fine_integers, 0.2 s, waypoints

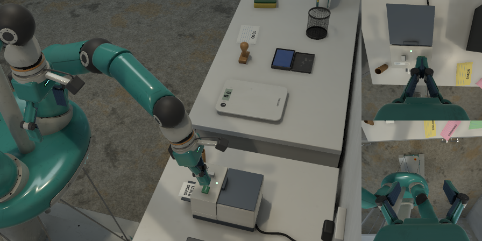R 387 -207 440, 0 0 -100, 0 -100 0, 96. L 656 -51 146, 31 0 -95, 0 -100 0, 0. Camera 911 -759 1094, -28 66 -70, 95 32 -8
38726,-20695,44020,-31414,-15,23,9598,65611,-5061,14650,31026,-32,4918,0

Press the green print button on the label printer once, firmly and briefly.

38707,-20687,44066,-31415,-15,7,9600,63886,-5009,18203,30992,-36,5136,4000
